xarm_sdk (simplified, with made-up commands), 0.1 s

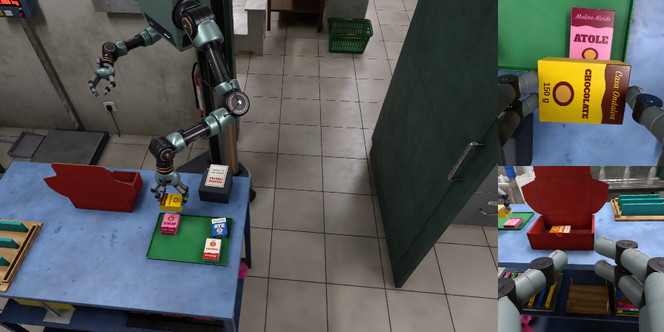R 420 -105 234, 61 76 -21, 78 -63 0, 24, tips 0 -21 146, 12 20 147, -12 20 147. L 449 517 117, 12 13 -98, 72 -69 0, 76, tips 0 49 145, 12 -44 147, -12 -44 147. Base. Camera 696 1332 1248, -39 -51 -77, -78 62 -2
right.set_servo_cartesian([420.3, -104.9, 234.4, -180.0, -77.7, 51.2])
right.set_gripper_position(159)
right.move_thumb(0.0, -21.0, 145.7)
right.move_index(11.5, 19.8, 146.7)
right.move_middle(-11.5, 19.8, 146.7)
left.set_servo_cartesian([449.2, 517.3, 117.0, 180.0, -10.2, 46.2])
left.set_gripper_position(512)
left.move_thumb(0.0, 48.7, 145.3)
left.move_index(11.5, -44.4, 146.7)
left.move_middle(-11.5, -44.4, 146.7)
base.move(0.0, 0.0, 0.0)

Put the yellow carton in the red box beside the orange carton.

right.set_servo_cartesian([420.6, -105.2, 234.5, -180.0, -77.7, 51.3])
right.move_thumb(0.0, -20.9, 145.8)
right.move_index(11.5, 20.5, 146.8)
right.move_middle(-11.5, 20.5, 146.8)
left.set_servo_cartesian([467.2, 463.9, 131.6, 180.0, -10.1, 45.9])
left.set_gripper_position(413)
left.move_thumb(0.0, 41.1, 145.2)
left.move_index(11.5, -39.0, 146.6)
left.move_middle(-11.5, -38.2, 146.6)
base.move(-0.1, 0.2, 0.0)
